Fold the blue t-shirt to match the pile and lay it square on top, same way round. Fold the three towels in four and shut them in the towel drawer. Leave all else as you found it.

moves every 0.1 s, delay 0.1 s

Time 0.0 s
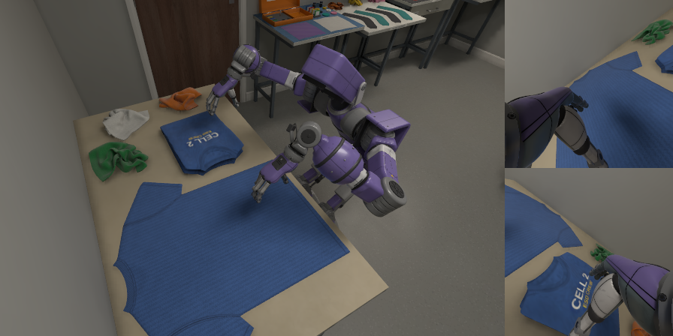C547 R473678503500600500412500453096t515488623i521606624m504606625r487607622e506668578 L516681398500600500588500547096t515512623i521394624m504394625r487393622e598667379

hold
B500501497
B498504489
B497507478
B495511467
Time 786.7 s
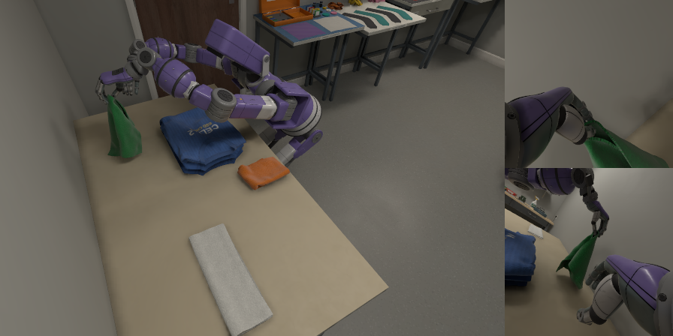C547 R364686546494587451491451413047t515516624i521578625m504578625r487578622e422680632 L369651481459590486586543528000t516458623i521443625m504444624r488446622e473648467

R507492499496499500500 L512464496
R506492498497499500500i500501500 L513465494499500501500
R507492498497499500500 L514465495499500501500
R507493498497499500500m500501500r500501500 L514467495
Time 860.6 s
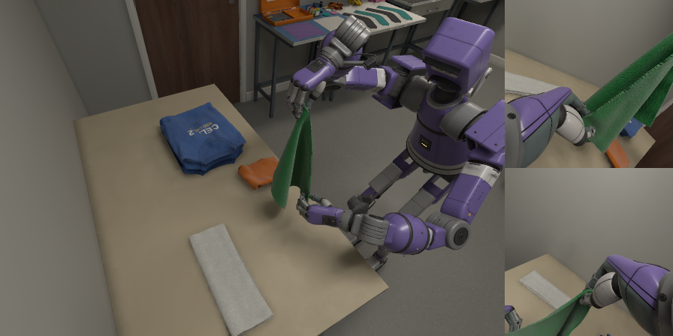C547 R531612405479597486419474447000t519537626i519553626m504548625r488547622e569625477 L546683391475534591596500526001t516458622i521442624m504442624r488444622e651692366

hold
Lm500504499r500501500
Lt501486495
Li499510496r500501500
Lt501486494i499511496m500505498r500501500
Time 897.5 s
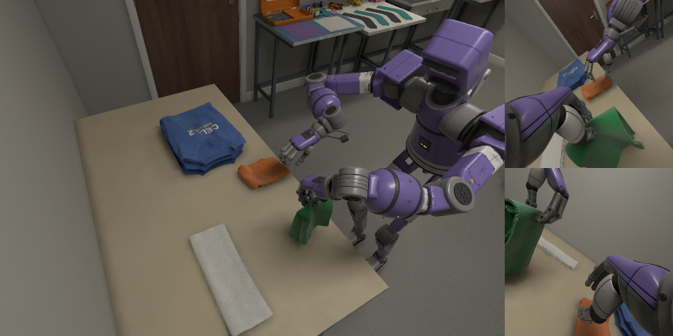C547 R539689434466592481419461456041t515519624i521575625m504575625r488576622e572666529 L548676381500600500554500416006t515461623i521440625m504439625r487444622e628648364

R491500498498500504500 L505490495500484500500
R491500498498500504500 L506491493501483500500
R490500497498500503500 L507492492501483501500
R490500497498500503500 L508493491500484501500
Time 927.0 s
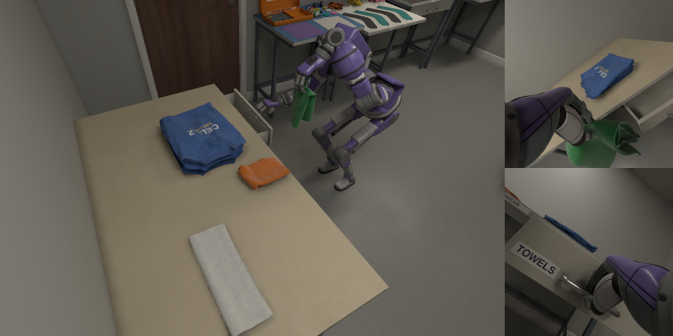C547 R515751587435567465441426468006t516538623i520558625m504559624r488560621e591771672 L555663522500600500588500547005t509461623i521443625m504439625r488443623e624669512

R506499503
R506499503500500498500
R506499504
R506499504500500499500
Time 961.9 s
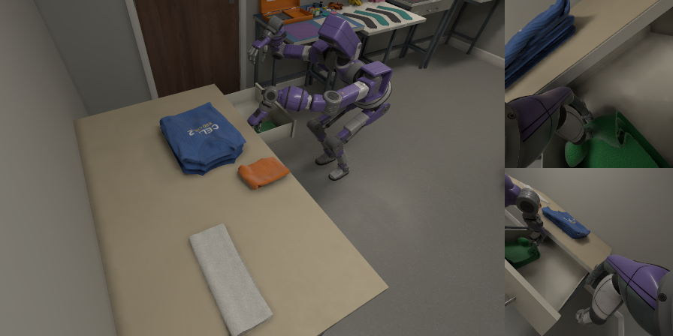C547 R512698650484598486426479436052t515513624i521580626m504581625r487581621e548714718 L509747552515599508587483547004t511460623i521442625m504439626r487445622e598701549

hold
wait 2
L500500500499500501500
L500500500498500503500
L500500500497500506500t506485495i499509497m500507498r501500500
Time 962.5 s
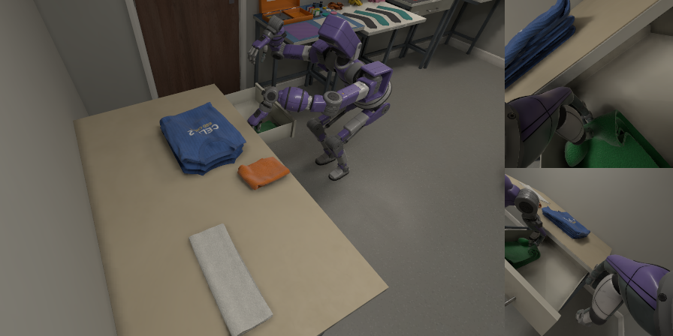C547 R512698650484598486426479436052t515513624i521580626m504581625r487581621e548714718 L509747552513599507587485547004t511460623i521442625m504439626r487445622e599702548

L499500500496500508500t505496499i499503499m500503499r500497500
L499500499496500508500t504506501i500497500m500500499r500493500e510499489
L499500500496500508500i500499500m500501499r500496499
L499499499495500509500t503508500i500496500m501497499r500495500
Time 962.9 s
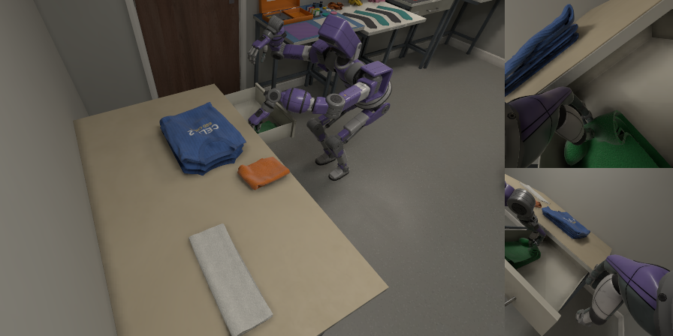C547 R512698650484598486426479436052t515513624i521580626m504581625r487581621e548714718 L509748552504600502588495547008t513463624i521440625m504440626r487442622e602702544

L499501500495500509500t502505500i500498500m500499500r500498500
L498500499495500509500t501505500i500496500m500497500r500496500
L498500499495500509500t500502500i500498500m500498500
L498500499495500510500i500498500m500497500r500497500
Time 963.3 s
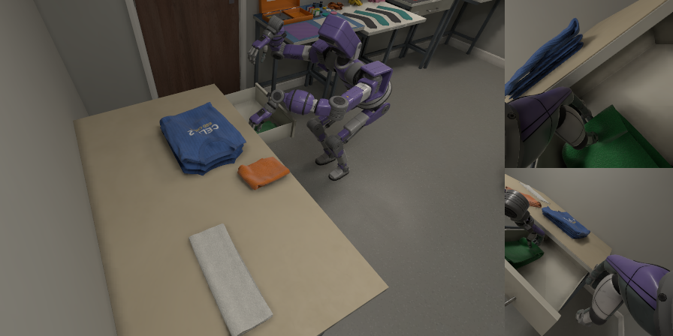C547 R512698650484598486426479436052t515513624i521580626m504581625r487581621e548714718 L508747551491600495588510547018t516470624i521437625m504438625r487437622e606703541

L497501499495500510500t499501500i500498500m500497500r500498500
L497501498495500509500r500498500
L496501498495500509500t500502500i500498500m500498500r500498500
L496500498495500509500t500502500
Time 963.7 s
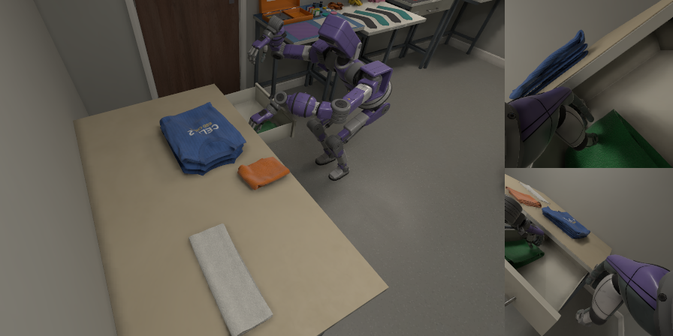C547 R512698650484598486426479436052t515513624i521580626m504581625r487581621e548714718 L506747550478597488585525546022t515472624i521434625m504434625r487434622e608706538

L496501498495500509500
L497501498496500508500t500501500i500499500m500499500r500499500
L497501498497500506500
L498500499498500504500e501500499
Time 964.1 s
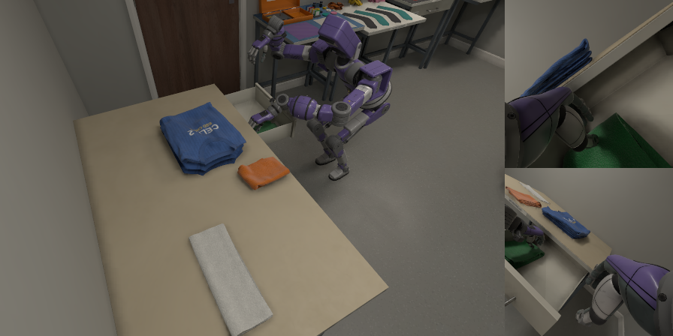C547 R512698650484598486426479436052t515513624i521580626m504581625r487581621e548714718 L504747549466592482581538544026t515474624i521433625m504433625r487432622e610709537

hold
hold
hold
hold
L501497501t500501500i500499500m500499500r500499500
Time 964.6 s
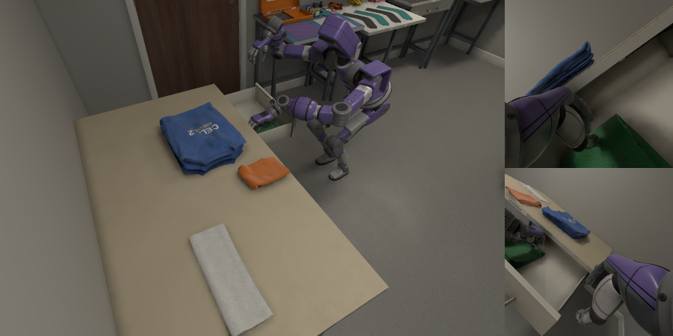C547 R512698650484598486426479436052t515513624i521580626m504581625r487581621e548714718 L503747549463591480580542543027t515474624i521432625m504432625r487432622e610709537

L503493501500500499500t500502500i500498500m500498500r500498500
L504488502
L505484502500500499500
L505482503501500498500t500501500
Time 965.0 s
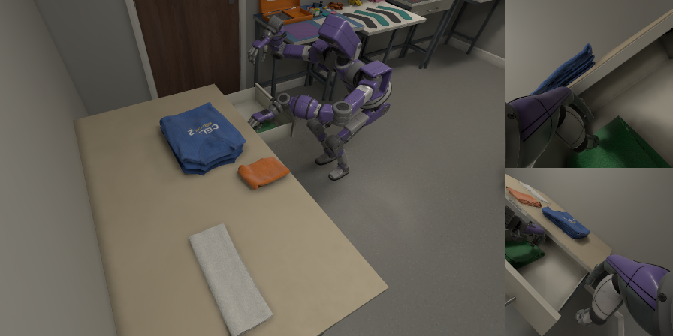C547 R512698650484598486426479436052t515513624i521580626m504581625r487581621e548714718 L505744549464591480580541543030t515476624i521430625m504430625r487430622e610708536

L504482502502500497500
L502482501502500497500
L502481501501500497500
L502481501501500497500e499485501
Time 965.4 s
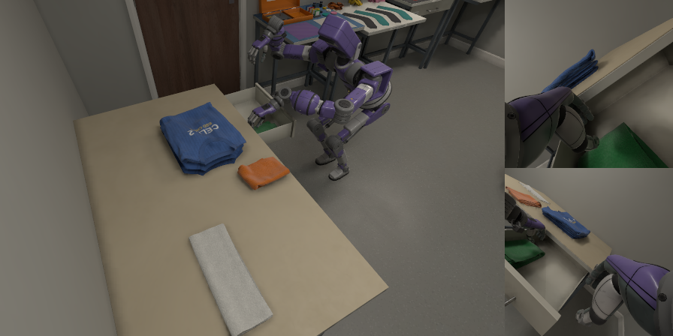C547 R512698650484598486426479436052t515513624i521580626m504581625r487581621e548714718 L506737550467593482582538544031t515476624i521430625m504430625r487430622e611704536

L502481501502500497500i500499500m500499500
L503482501502500496500
L503483501502500495500t500501500r500499500
L504481501502500495500
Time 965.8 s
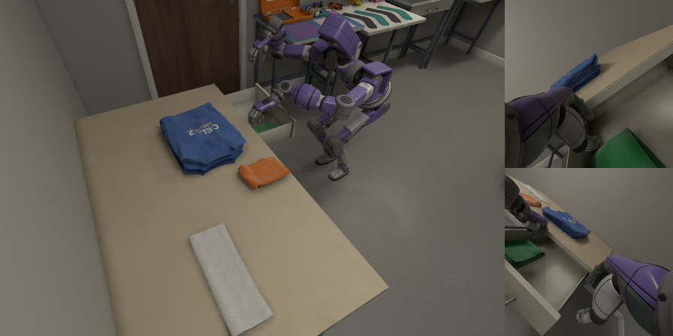C547 R512698650484598486426479436052t515513624i521580626m504581625r487581621e548714719 L507729551472595484583532545032t515476624i521429626m504429625r487430622e610698536

L504481501503500495500t500501500i500499500m500499500r500499500
L505482500503500495500
L504482500503500496500t500501500r500499500
L505482500502500496500
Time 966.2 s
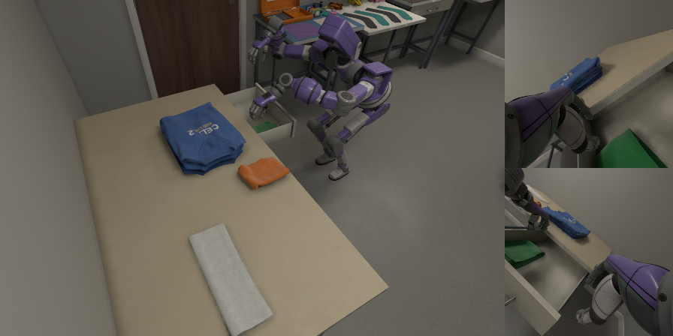C547 R512698650484598486426479436052t515513624i521580626m504581625r487581621e548714719 L509722551478597488585525546033t515477624i521429626m504428625r487428622e610694537

L505482500502500495500t500502500i500499500m500499500r500499500
L506482500502500495500e499486503
L506483499503500495500e500484503
L506486499502500496500e500490502
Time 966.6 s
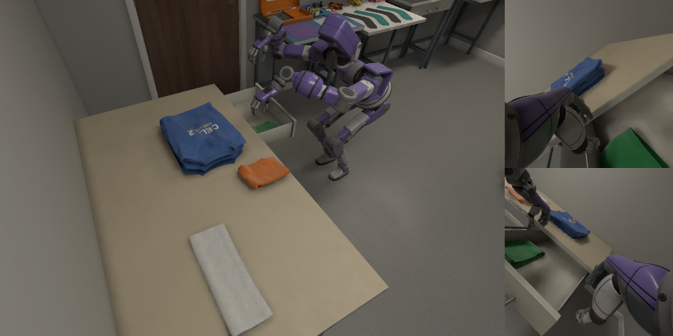C547 R512698650484598486426479436052t515513624i521580626m504581625r487581621e548714719 L512714551485598491587518547036t514479624i521428626m504428625r487427622e609689538

L504490499e500495501
L502495500501500499500e499497501
hold
hold
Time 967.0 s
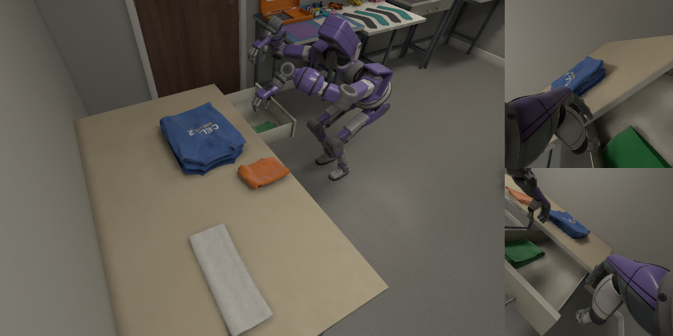C547 R512698650484598486426479436052t515513624i521580626m504581625r487581621e548714718 L513711551488599493587514547036t514479624i521428626m504428625r487427622e609686539

L500501500
R500499500 L500500500
R501494500e501495500 L501494500e497506502
R501486501e503487501 L501485500499500500500e494508506
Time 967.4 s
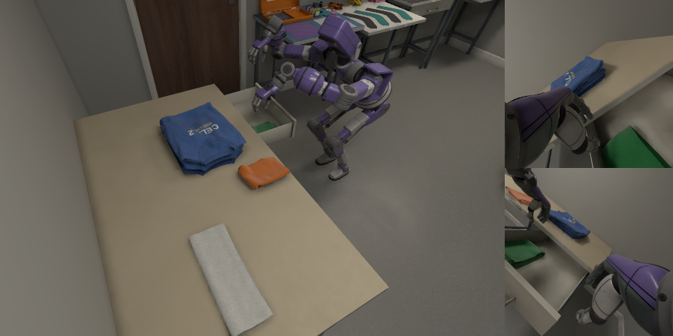C547 R512698650484598486426479436052t515513624i521580626m504581625r487581621e548714718 L513711551488599493587514547036t514479624i521428626m504428625r487427622e609686539

R501478501e504478501 L501477500e493504510
R501472501500500501500e503474499 L501472501e493499513
R501473500e503475498 L500473500e494495513
R500479499e504479499 L500479500e496493512
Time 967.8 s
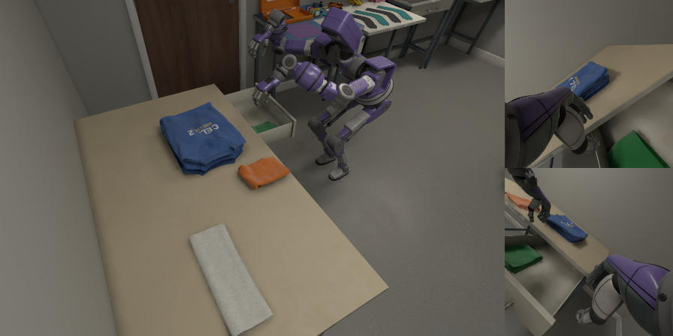C547 R512690651483598486426479436052t515513624i521580626m504581625r487581621e549706718 L514702551487599493587514547036t514479624i521428626m504428625r487427622e607687542

R499480499e504479499 L499479500e497491512
R499481500e504480500 L499482500e498491512
R499481500e504480499 L499482499e497492513
R499486499500500499500e505483501 L499487500e497495514
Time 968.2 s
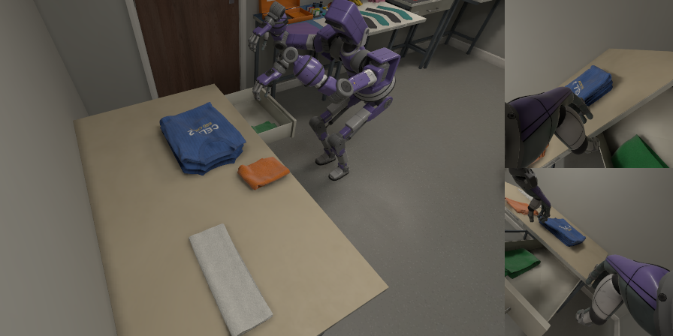C547 R512680650483598486426478436052t515513624i521580626m504581625r487581621e551697718 L514692551488599493587514547036t514479624i521428626m504428625r487427622e605684547

R499493499e505489501 L499494500e497501513
L499501499e497505508
Le498505503
hold
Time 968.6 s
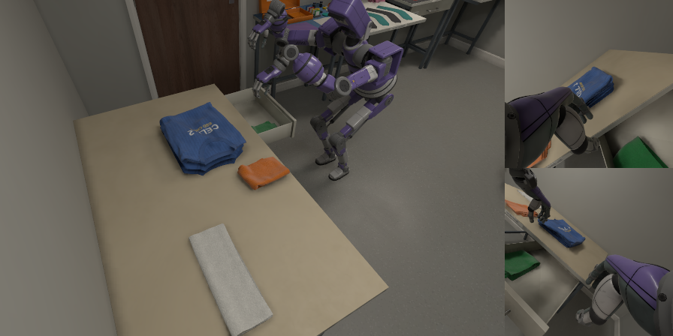C547 R512677650484598486426479436052t515513624i521580626m504581625r487581621e552692718 L513690551488599493587514547036t514479624i521428626m504428625r487427622e604683552

L501498501500500500500
L501498501
R500500500 L500499500 B500501500
B500502499
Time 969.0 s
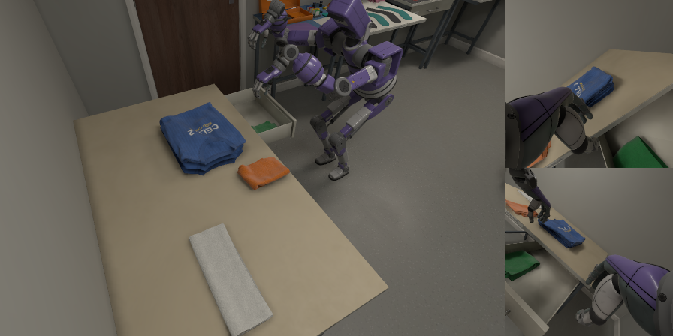C547 R512677650484598486426479436052t515513624i521580626m504581625r487581621e552692718 L514690551488599493587514547036t514479624i521428626m504428625r487427622e604684552

B501504499
B502505498
B503507497
B504509497
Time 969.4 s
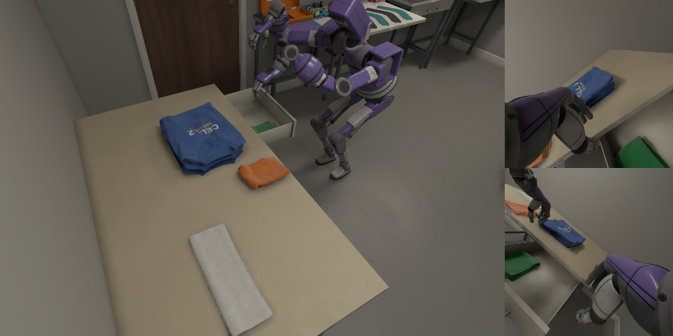C547 R512677649484598486425479437052t515513624i521580626m504581625r487581621e553692717 L513690550488599493587514546036t514479624i521428626m504428625r487427622e604684551

B505511496
B505513496
B505515495
B506516494
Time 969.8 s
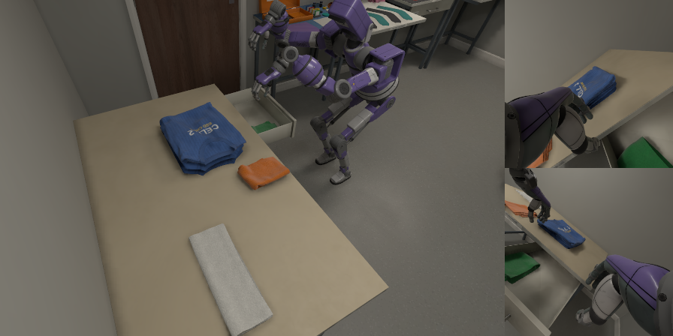C547 R512677646484598487425479438052t515513624i521580626m504581625r487581621e554692713 L513690546488599493588514545036t514479624i521428626m504428625r487427622e603684547

B507517494
B508519493
B508521493
B509523492
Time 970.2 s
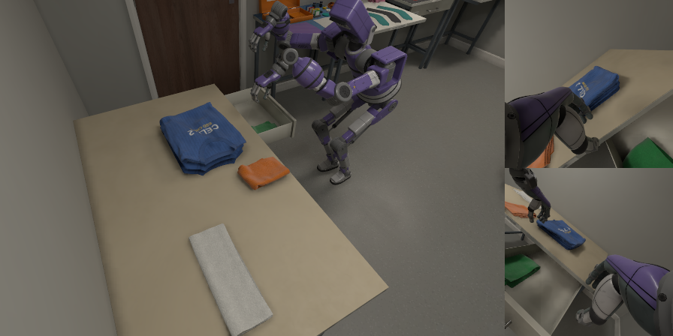C547 R513677641484598487424479439052t515513624i521580626m504581625r487581621e556692708 L512690542488599493589514544036t514479624i521428626m504428625r487427622e603684541

B509524491
B510526491
B511527491
B511528490
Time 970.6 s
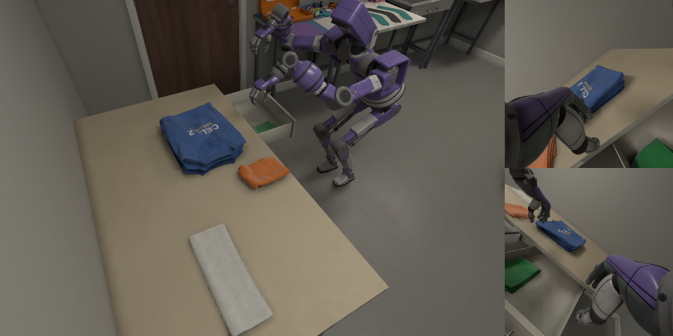C547 R514677635483598487422479441052t515513624i521580626m504581625r487581621e559692700 L511690536488599494590514542036t514479624i521428626m504428625r487427622e601684532

B512530489
B512531489
B513532489
B513533488
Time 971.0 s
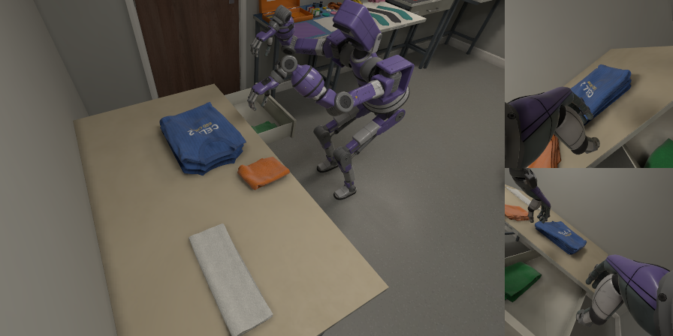C547 R515677625483598488420479443052t515513624i521580626m504581625r487581621e561692690 L508690526487599494591514539036t514479624i521428626m504428625r487427622e599684521

B514534488
B514536487
B515536487
B515538486
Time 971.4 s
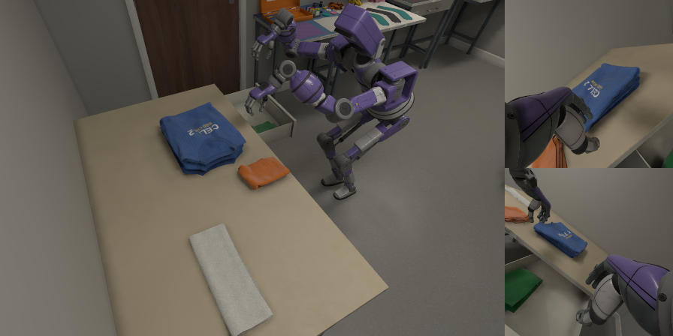C547 R516677615482598488418479446052t515513624i521580626m504581625r487581621e564692679 L506690517487599495592514536036t514479624i521428626m504428625r487427622e596684509

B515539487
B515539487
B516541486
B517540485
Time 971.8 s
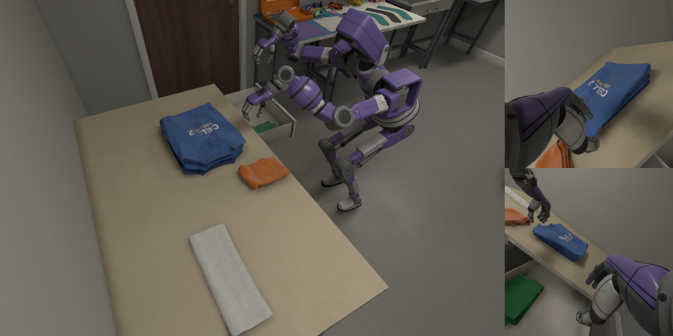C547 R517677604482598489416479449052t515513624i521580626m504581625r487581621e567692666 L503690506487599495594514532036t514479624i521428626m504428625r487427622e593684494

B517541485
B517541485
B517542485
B517543485
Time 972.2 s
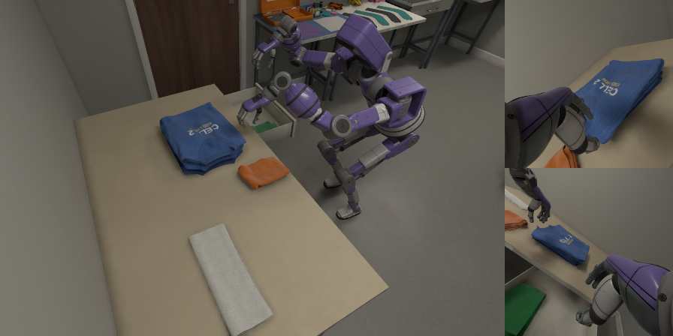C547 R517677593481598490414479453052t515513624i521580626m504581625r487581621e570692652 L498690495487599496595514528036t514479624i521428626m504428625r487427622e588684480

B517544485
B517544485
B518544484
B518543485
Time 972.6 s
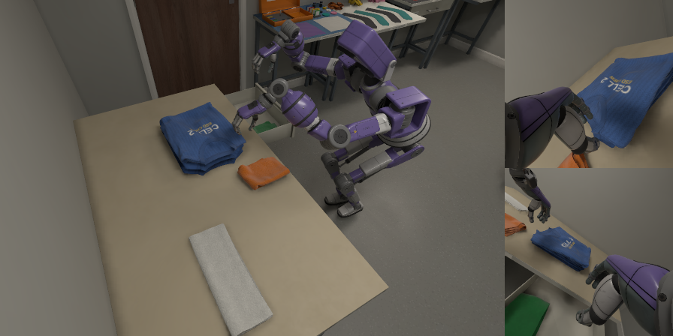C547 R516677580481598491412479457052t515513624i521580626m504581625r487581621e572692637 L494690483486599496596514524036t514479624i521428626m504428625r487427622e582684464

B518543484
B517543485
B517543485
B517544485
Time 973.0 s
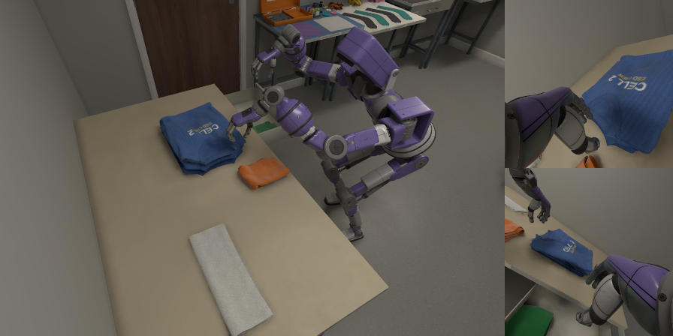C547 R515677569481598492411479460052t515513624i521580626m504581625r487581621e573692623 L489690473486599497597514520036t514479624i521428626m504428625r487427622e576684449

B517543485
B517543484
B517542485
B517542485
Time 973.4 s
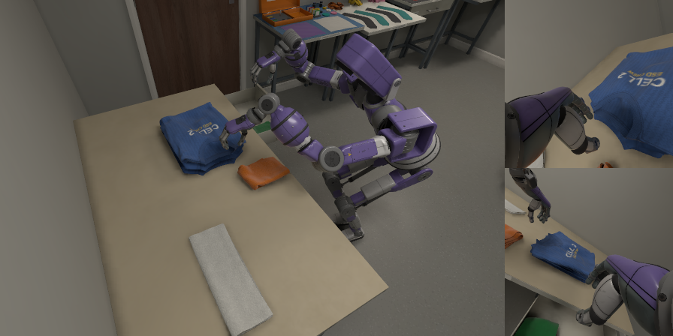C547 R514677556480598492409479465052t515513624i521580626m504581625r487581621e574692608 L483690461486599497598514515036t514479624i521428626m504428625r487427622e570684434

B517541486
B516539486
B516540486
B515538486
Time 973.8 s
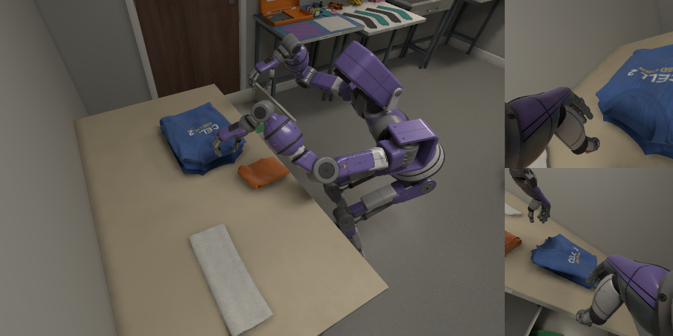C547 R512677544480598493407479468052t515513624i521580626m504581625r487581621e574692593 L477690451486599498598514511036t514479624i521428626m504428625r487427622e562684421

B515538487
B515537487
B514536487
B513534487
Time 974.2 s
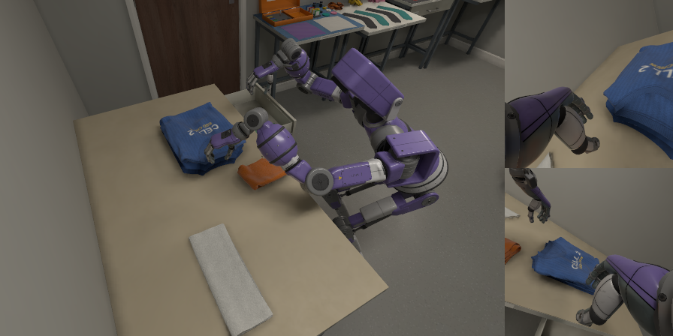C547 R509677533480598494406479472052t515513624i521580626m504581625r487581621e574692580 L471690442486599499599514507036t514479624i521428626m504428625r487427622e555684408

B513534488
B513533489
B513532489
B512530489
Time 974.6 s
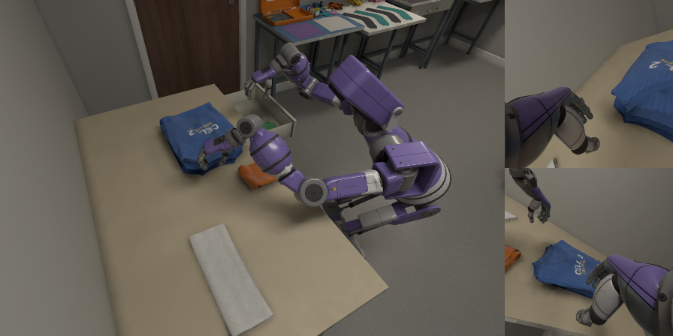C547 R507677525480598495406479475052t515513624i521580626m504581625r487581621e573692569 L466690435486599499599514504036t514479624i521428626m504428625r487427622e549684397

B511528490
B511527491
B511526491
B510524491
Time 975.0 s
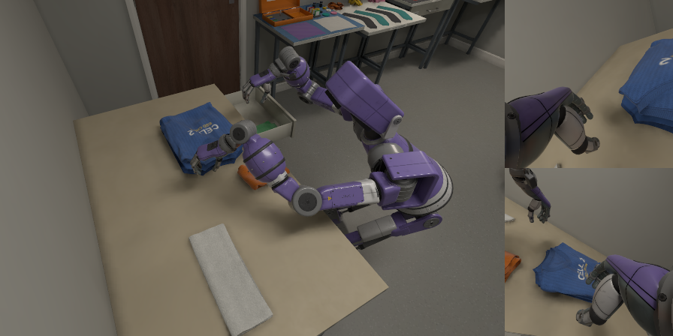C547 R505677516479598495405479478052t515513624i521580626m504581625r487581621e572692559 L461690427486599499599514501036t514479624i521428626m504428625r487427622e543684388

B509523491
B508522492
B507520494
B507518494
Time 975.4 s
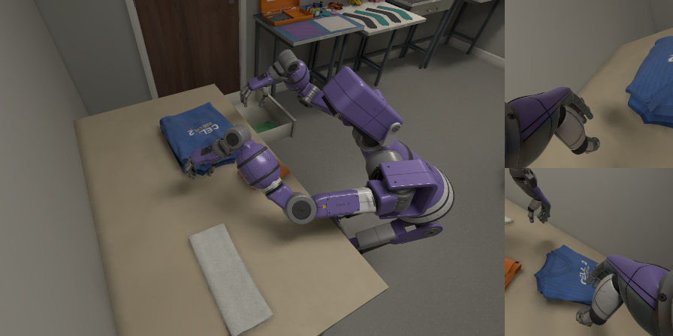C547 R503677510479598496404479480052t515513624i521580626m504581625r487581621e571692551 L457690422486599500599514499036t514479624i521428626m504428625r487427622e537684381

B507516494
B506515494
B505513495
B504512496
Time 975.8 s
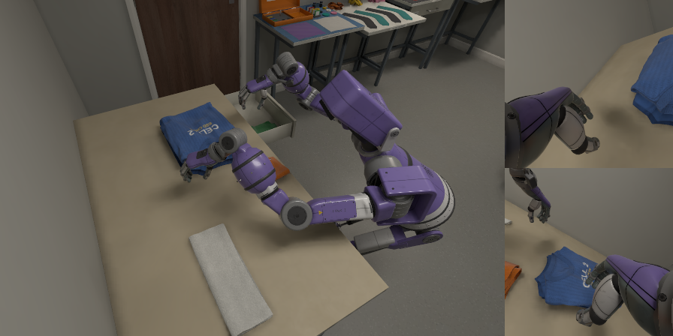C547 R501677506479598496404479482052t515513624i521580626m504581625r487581621e570692545 L454690419486599500599514497036t514479624i521428626m504428625r487427622e534684376

B504510497
B503508498
B502506498
B501504498
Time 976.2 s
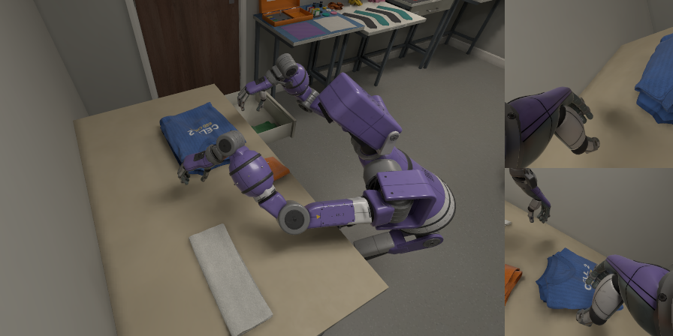C547 R501677503479598496404479482052t515513624i521580626m504581625r487581621e570692542 L452690416486599500599514496036t514479624i521428626m504428625r487427622e532684372

hold
hold
hold
R501500495500499499500 L502500494500502500500r500499500
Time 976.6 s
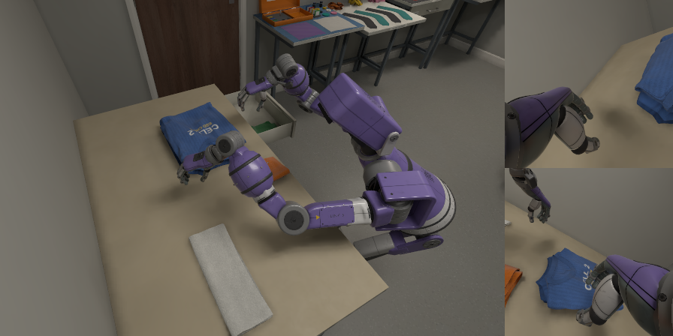C547 R501677503479598496404479483052t515513624i521580626m504581625r487581621e570692541 L452690416486599500599514496036t514479624i521428626m504428625r487427622e531684372

R501500488t500501500i500499500m500499500r500499500 L504500487500504499500t501501500i500499500m500499500r500498500
R501500480501498498500 L507500479500507499500
R502501475501497497500e488493493 L509500474500510499500t500503500i500497500m500497500r500498500
R502503468501495496500m500499500r500499500e489487494 L512501466499512498500
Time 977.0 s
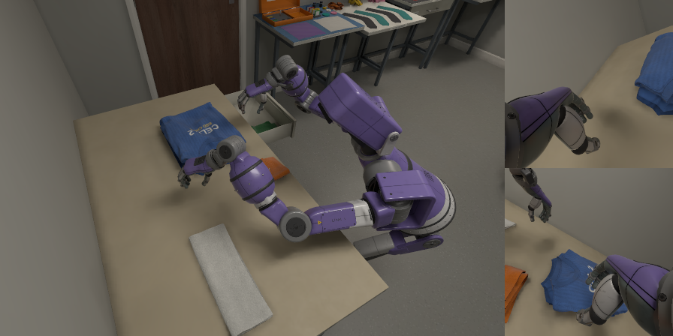C547 R501677499481598496404481481051t515514624i521580626m504580625r487580621e567692539 L454690412487599501599513491037t515479624i521427626m504427625r487426622e532685367

R502504464501494495500r500499500e486487491 L514501460499514497500m500498500r500498500
R502506461502494495500t501505500i500497500m500498500r500499500e482490487 L516502456499516497500t500502500i500498500m500498500r500498500
R501508460502494494500t500502500i500498500r500498500e482490487 L516503456500516497500t500502500i500498500m500498500r500497500
R500510461501494494500t500507499i500495499m500497499e482492485 L516503457500516497500t500503500i500498500m500498500
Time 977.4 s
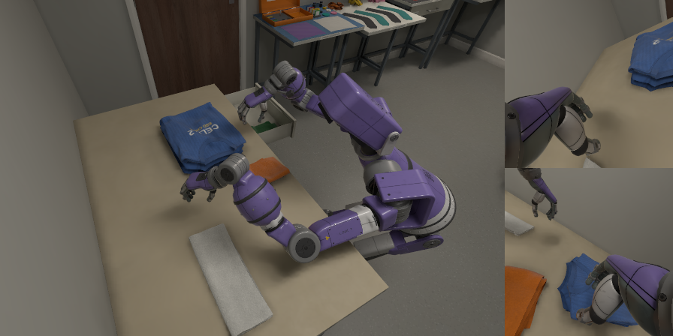C547 R502680483489599498404489473046t515517624i521578626m504578625r487579621e561687535 L460690394490599502594510469044t515482624i521424626m504423625r487423622e536689353

R499510463501495494500t500499500i500499500m501500500r500498500e482492483 L516502458499516497500i500498500m500498500r500498500
R498511464501495495500t500499500m500499500e482496481 L517503459499516497500t500503500i500497500m500498500r500498500
R497511465501494495500t500498500i500501500m500501500r500499500e482498480 L517504460499516497500m500498500
R497513467502494494500m500499500e483498480 L517506462499516498500t500503500i500498500m500498500r500497500
